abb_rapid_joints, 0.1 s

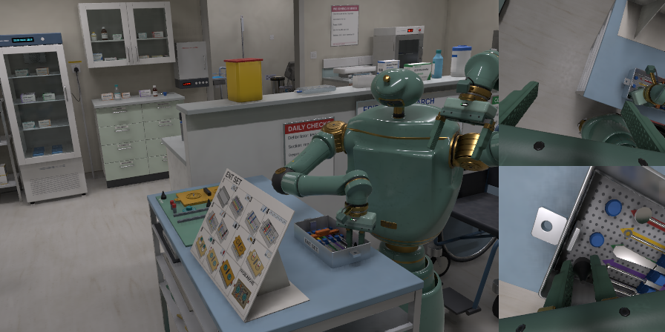R joints 83 13 -78 105 117 -127 -55, 433 -3 27, 0 0 -100, 14 -99 0, 23. L joints 143 58 -85 105 152 -121 73, 477 262 389, 41 -17 -89, -38 -93 1, 110. Torso joints 230. Base. Camera 1574 505 679, -75 -60 -29, -61 79 -5
T_ROB_R: MoveAbsJ [82.9,13.3,-78.3,104.7,117.4,-126.8,-55.5], vmax, fine, tool0;
T_ROB_R: g_MoveTo 23.3;
T_ROB_L: MoveAbsJ [143.3,57.5,-84.5,104.7,151.6,-121.4,72.6], vmax, fine, tool0;
T_ROB_L: g_MoveTo 110.0;
Set_torso [230.2];
Set_base [0.0,0.0,0.0];

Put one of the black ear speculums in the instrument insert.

T_ROB_R: MoveAbsJ [82.6,13.3,-78.3,104.9,117.0,-126.6,-55.5], vmax, fine, tool0;
T_ROB_R: g_MoveTo 13.4;
Set_base [0.0,-0.1,0.0];
